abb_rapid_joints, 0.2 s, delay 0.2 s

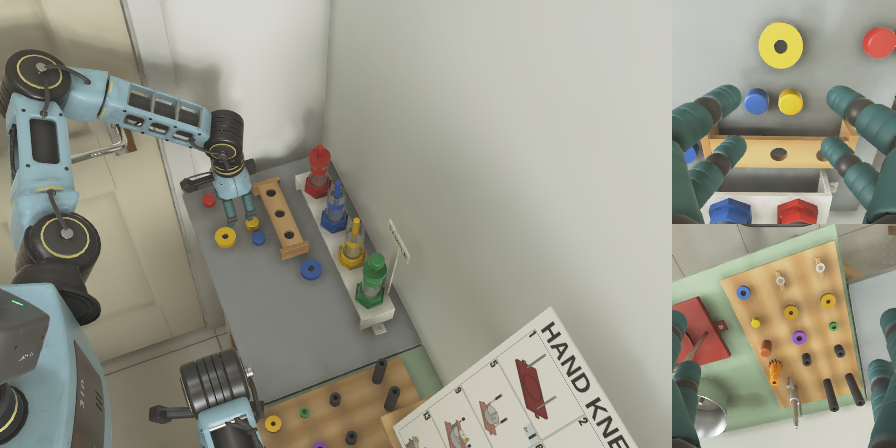R joints 92 13 -81 119 96 -97 17, 284 29 282, 0 0 -100, 0 100 0, 112, tips 19 -66 131, 19 66 131, -19 66 131, -19 -66 131. L joints 64 109 -92 112 -93 62 112, 285 523 113, 1 1 -100, -31 95 1, 50, tips 19 33 131, 19 -33 131, -19 -33 131, -19 33 131. Torso joints 742. Base. Camera 359 -248 1308, 9 51 -85, 100 -8 5
T_ROB_R: MoveAbsJ [91.9,12.9,-81.4,119.2,96.1,-96.9,16.9], vmax, fine, tool0;
T_ROB_R: g_MoveTo 111.7;
T_ROB_R: Set_thumb [18.6,-65.9,131.2];
T_ROB_R: Set_index [18.6,65.7,131.2];
T_ROB_R: Set_middle [-18.6,65.7,131.2];
T_ROB_R: Set_ring [-18.6,-65.7,131.2];
T_ROB_L: MoveAbsJ [64.4,109.4,-92.3,111.9,-92.8,61.6,111.5], vmax, fine, tool0;
T_ROB_L: g_MoveTo 50.1;
T_ROB_L: Set_thumb [18.6,33.1,131.1];
T_ROB_L: Set_index [18.6,-33.3,131.1];
T_ROB_L: Set_middle [-18.6,-33.2,130.7];
T_ROB_L: Set_ring [-18.6,33.3,130.7];
Set_torso [741.7];
Set_base [0.0,0.0,0.0];

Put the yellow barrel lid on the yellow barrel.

T_ROB_R: MoveAbsJ [91.9,12.9,-81.5,119.3,96.1,-96.9,16.9], vmax, fine, tool0;
T_ROB_L: MoveAbsJ [58.8,105.2,-100.8,109.9,-97.3,48.2,114.3], vmax, fine, tool0;
T_ROB_L: g_MoveTo 50.0;
T_ROB_L: Set_index [18.6,-33.8,131.4];
T_ROB_L: Set_middle [-18.6,-32.9,130.6];
T_ROB_L: Set_ring [-18.6,33.8,130.8];
Set_base [-0.1,-0.1,0.0];
